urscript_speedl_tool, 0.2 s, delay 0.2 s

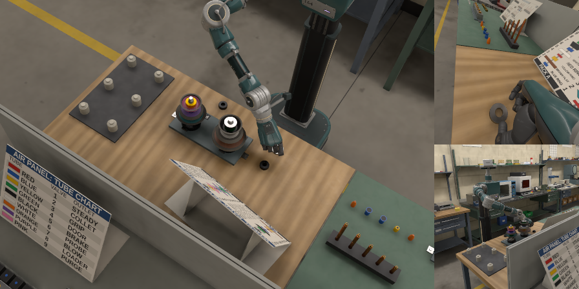R 281 1626 993, 22 97 6, 28 0 -96, 31, tips 16 15 107, 16 78 107, 6 44 74, -10 40 66, -22 39 59. Base. Camera 2506, 3 85 52, 100 -4 0

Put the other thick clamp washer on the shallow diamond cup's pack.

speedl(in_tool([0.009, 0.003, 0.040, 0.00, 0.00, 0.00]), a=5)
rq_move(167)
set_thumb([-0.003, -0.008, 0.010])
set_index([-0.003, 0.008, 0.011])
set_middle([0.000, 0.000, 0.000])
set_ring([0.000, 0.000, 0.000])
set_little([0.000, 0.000, 0.000])
set_base([0.000, 0.000, 0.00])
